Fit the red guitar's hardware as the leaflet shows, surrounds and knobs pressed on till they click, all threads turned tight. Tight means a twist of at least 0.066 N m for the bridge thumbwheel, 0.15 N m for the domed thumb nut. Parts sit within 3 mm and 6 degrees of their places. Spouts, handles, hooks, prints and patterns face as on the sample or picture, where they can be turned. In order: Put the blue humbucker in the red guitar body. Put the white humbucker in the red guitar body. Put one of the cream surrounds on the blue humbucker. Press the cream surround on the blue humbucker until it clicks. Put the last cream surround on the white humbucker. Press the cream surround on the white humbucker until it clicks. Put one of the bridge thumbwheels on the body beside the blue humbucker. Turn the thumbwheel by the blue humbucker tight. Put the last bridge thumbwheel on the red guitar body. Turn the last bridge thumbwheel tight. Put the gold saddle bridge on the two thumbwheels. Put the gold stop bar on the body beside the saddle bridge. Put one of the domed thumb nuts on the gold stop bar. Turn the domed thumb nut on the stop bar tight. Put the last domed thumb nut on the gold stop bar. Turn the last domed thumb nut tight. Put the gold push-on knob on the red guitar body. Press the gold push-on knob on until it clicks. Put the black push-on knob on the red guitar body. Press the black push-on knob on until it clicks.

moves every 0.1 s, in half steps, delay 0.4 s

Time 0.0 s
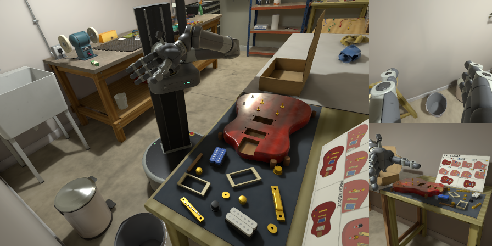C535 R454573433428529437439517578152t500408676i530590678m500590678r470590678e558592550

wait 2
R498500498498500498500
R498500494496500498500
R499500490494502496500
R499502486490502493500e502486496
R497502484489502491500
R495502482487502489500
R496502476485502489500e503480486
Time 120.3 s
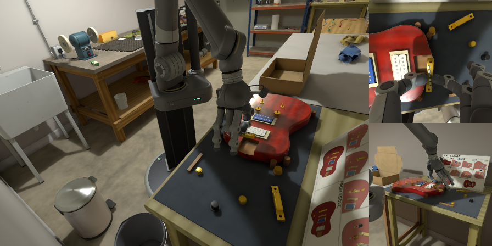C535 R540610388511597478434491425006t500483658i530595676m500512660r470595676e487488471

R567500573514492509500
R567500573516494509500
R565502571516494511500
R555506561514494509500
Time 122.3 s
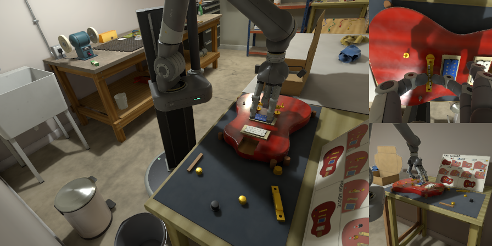C535 R572612424499600497443497418006t500483658i530595676m500512660r470595676e501491470

R498508502
R500508500
R500510500
R498512500
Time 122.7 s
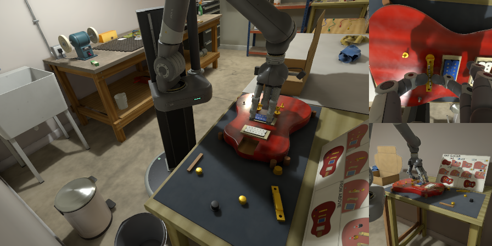C535 R571613424499600498444498417006t500483658i530595676m500512660r470595676e501491469

R498508500
R498508502
hold
hold
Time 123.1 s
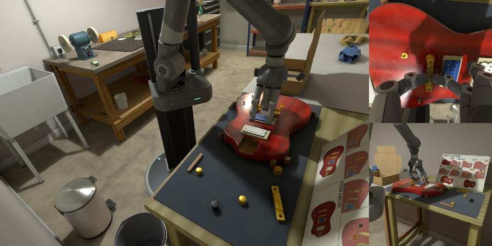C535 R571615424499600498444498417006t500483658i530595676m500512660r470595676e502491469

R500500500
hold
hold
hold
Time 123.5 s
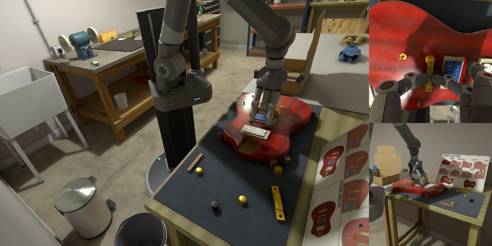C535 R571616424499600498444498417006t500482659i530595676m500512661r470595676e503492468

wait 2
R498498500t500503499m500495498
Rt500501500m500499500
Rt500499500m500502500
Rt500497500m500503500
Rt500495500m500505500
Ri500511494m500506500r500511494
Rt500498499i500519490r500519490
Ri500520488r500520488
R500494502i500515489r500514490
R500470502i500510492r500506495
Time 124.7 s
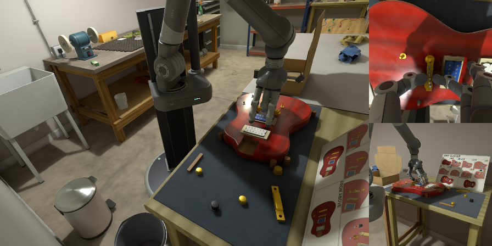C535 R571616424499600498444498417014t500479659i530597675m500517660r470597675e503491469

R500450500i500511490
R500462500i500509492r500505496
Ri500505496r500506495
Ri500503497r500505496
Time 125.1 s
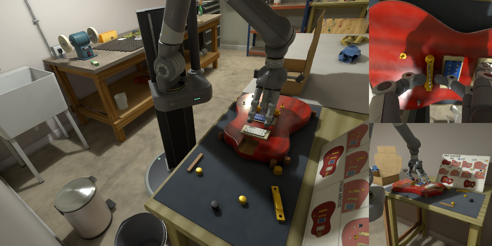C535 R571613424499600498444498417017t500478658i530616665m500519661r470615665e501491469

Ri500504496r500505496
Rt500500501m500501500r500504496
Rt500492508m500509507r500503497
Rt500473519m500530518r500504497
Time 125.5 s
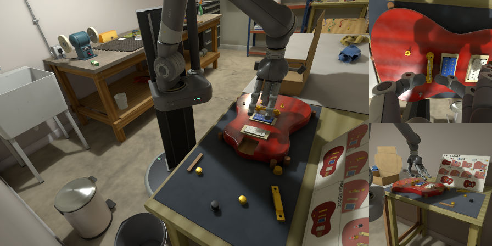C535 R571609424499600498444498417017t500478658i530622659m500519661r470618663e499490470

Rt500447520m500548519r500503497
Rt500441510m500553509r500505496
Rt500458501m500536501
Rt500478496m500523496
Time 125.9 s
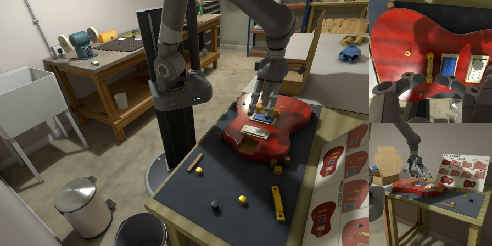C535 R571609424499600498444498417038t500469667i530625657m500531670r470620661e499490470

Rt500490497
Rt500495498
R498496496t500501499m500496500
R495486480t500510499m500487500
